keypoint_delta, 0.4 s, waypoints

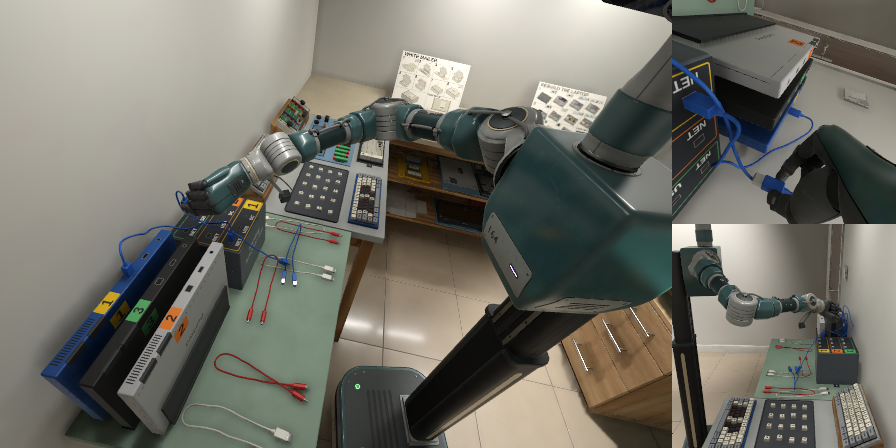R -240 465 512, -91 41 10, -9 4 -99, 3, tips 17 33 124, 16 58 125, 7 45 63, -10 43 56, -22 41 51. Base. Camera 716, 11 68 73, 99 -16 0

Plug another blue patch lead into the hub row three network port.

R489510512497495492498493501t500507498i501493498m500500500r500500500l500500500 B500500500
